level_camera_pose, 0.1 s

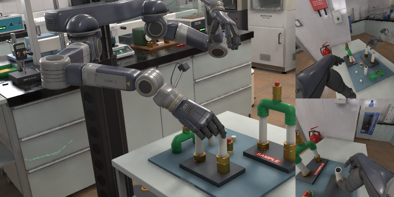R 148 468 991, 48 83 29, 56 -4 -83, 28, tips 15 17 124, 15 77 125, 7 44 73, -10 40 63, -22 40 57. L 236 304 1391, -29 90 -32, -60 9 79, 96, tips 15 12 123, 21 -106 124, 4 -106 125, -13 -107 122, -28 -104 102. Base. Camera 629, -3 33 94, 100 10 0
R537617498548583529556496417028t500500500i500500500m500500500r500500500l500500500 L559576598471590468440509579096t500500500i500500500m500500500r500500500l500500500 B500500500

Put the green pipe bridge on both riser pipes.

R533612503548582532560497420029t500499500i500501500m500499501r500500502l501500502
